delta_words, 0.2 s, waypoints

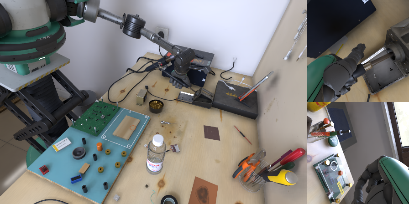R -309 334 -88, -47 88 1, -2 0 -100, 0, tips 17 40 106, 19 51 107, 7 44 69, -10 41 61, -22 40 55. L 156 525 709, -17 96 -23, -24 -26 -93, 0, tips 66 -95 79, 22 -46 76, 5 -43 70, -12 -40 63, -29 -44 58. Base. Camera 558, 5 64 77, 100 -7 0

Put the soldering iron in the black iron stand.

R tipaway 0t501501500i501498499m500500500r500500500l500500500 L right 5 down 2 near 2 tipaway 0t498500501i501499496m501499496r500498497l500500499 B500500500
